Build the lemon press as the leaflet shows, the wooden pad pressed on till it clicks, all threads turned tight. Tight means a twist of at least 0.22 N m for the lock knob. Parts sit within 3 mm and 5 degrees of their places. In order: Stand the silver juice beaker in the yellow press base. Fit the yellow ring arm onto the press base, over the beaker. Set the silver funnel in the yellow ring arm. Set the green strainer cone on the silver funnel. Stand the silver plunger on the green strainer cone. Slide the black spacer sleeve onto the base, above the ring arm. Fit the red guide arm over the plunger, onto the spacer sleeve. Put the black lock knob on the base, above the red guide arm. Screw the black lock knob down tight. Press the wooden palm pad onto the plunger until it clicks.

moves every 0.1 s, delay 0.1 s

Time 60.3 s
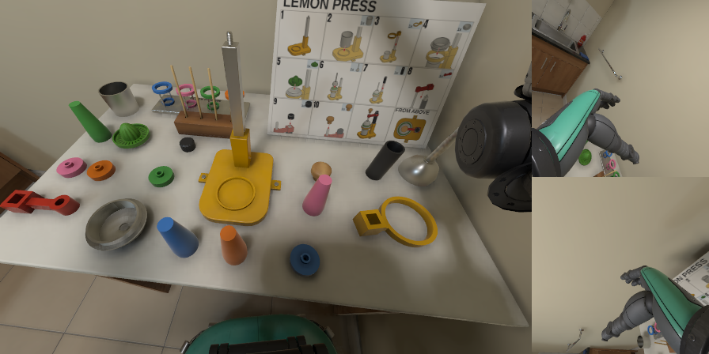C553 R518460352407492537534524591096t515488623i521606624m504606625r487607622l472604602e578539296 L424458284527515595596503472096t515512623i521394624m504394625r487393622l472396602e379507200

hold
R500497499 L500497499
R500491497e494494499 L500492497e501492494
R500483496501500500500e490487496 L500485496501500500500e501484490
R501475495e490480492 L500477495e501475487
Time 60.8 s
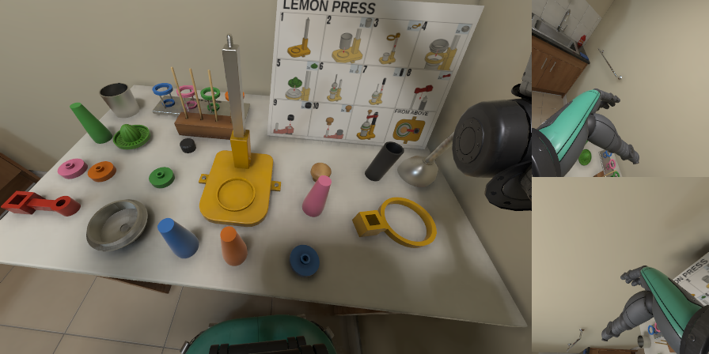C553 R518459352407492537534524591096t515488623i521606624m504606625r487607622l472604602e577540297 L424458284527515595596503472096t515512623i521394624m504394625r487393622l472396602e380508200

R500473496e491476491 L500474496e502470486
R500470498e490472492 L501471498500500500500e504466485
R500473500500500500500e491474492 L500473500e504468486
R500477501e493477492 L500476500e503470487
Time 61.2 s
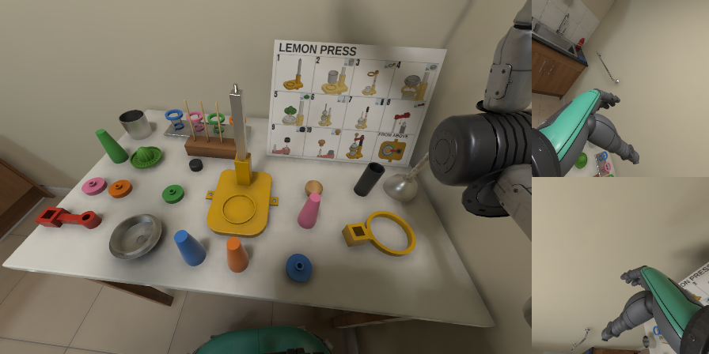C549 R518460357407491537534523591096t515488623i521606624m504606625r487607622l472604602e572543301 L423459289527514595596503472096t515512623i521394624m504394625r487393622l472396602e380509200

R500479501e495479492 L500478500e502473489
R500480501e496479492 L500480500e502474490
R500480500e495479492 L500480500e502474490
R500481500e495480492 L500480500e501474491
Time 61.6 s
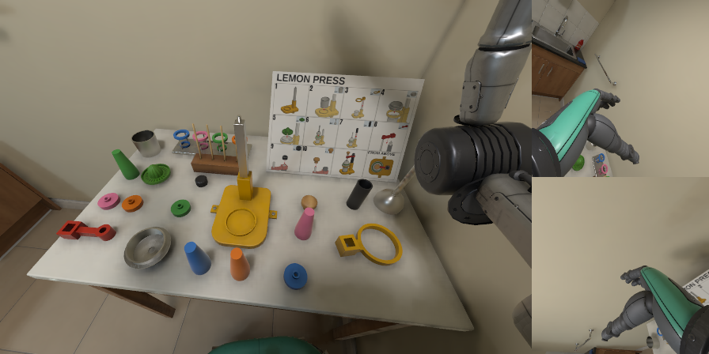C546 R517463363407491536534523591096t515488623i521606624m504606625r487607622l472604602e569545303 L423462295527514595596503472096t515512623i521394624m504394625r487393622l472396602e381509201

R500481500e496479492 L500480500e501473491
R500480501e495478492 L500479501e502472490
R500478501e494476493 L500478501e503470490
R500479502e494477493 L500479501e503471491
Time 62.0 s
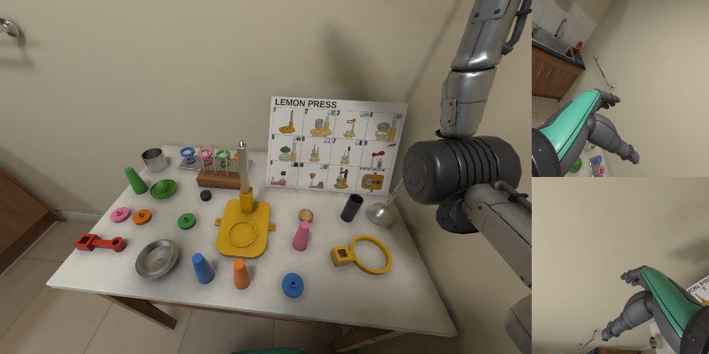C543 R516466369407491536534523591096t515488623i521606624m504606625r487607622l472604602e566547305 L422465301527514595596503472096t515512623i521394624m504394625r487393622l472396602e382507202

R500480502e494477493 L500479501e503472491
R500481502499500500500e493478494 L500480502499500500500e503471491
R499483502e493480494 L499481502e503472492
R500488502e493484493 L499487502e501477494
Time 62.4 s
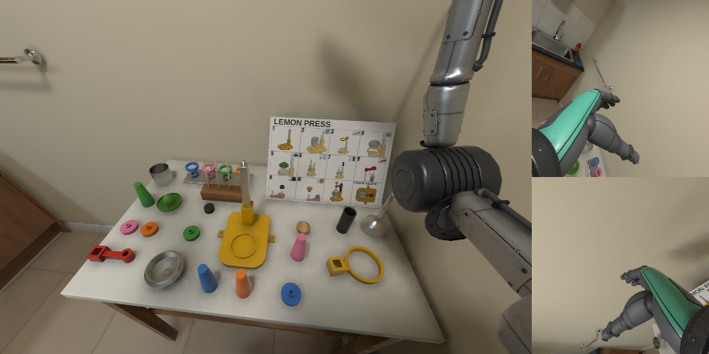C541 R516468373407492536533523591096t515488623i521606624m504606625r487607622l472604602e564549306 L422467305527515595596503473096t515512623i521394624m504394625r487393622l472396602e382508203

R500494502e493492495 L500493502e500486496
R500499501e494498498 Le501494498
R499502502
L500499501
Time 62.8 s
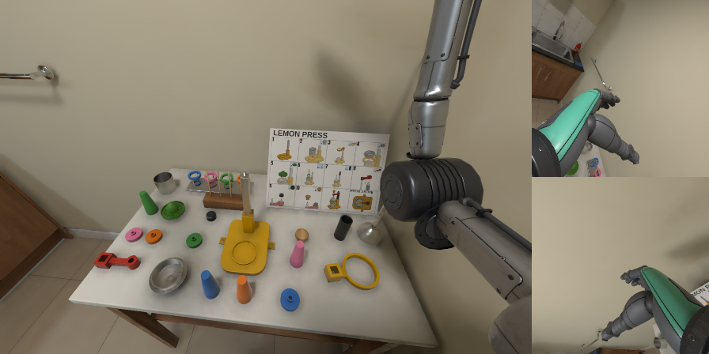C540 R516473376407492536534524591096t515488623i521606624m504606625r487607622l472604602e561551307 L421471308527515595596503473096t515512623i521394624m504394625r487393622l472396602e383507203

L500498500
hold
B500502499
B499509496
